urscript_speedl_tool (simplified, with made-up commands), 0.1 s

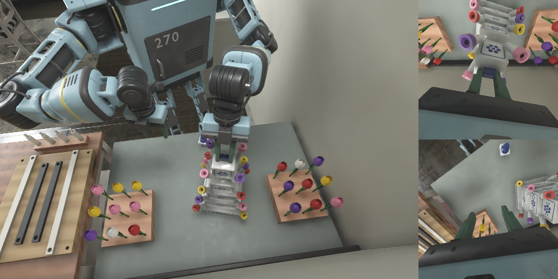R -193 542 366, 0 100 2, 99 1 -16, 57. L 24 495 250, -4 93 -37, 99 -2 -15, 25. Base. Camera 853, -3 85 53, 100 3 0

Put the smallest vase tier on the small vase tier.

right: speedl(in_tool([0.000, 0.000, 0.000, 0.00, 0.00, 0.00]), a=5)
right: rq_move(123)
left: speedl(in_tool([0.004, 0.002, 0.001, 0.00, 0.00, 0.00]), a=5)
left: rq_move(255)
set_base([0.000, 0.000, 0.00])
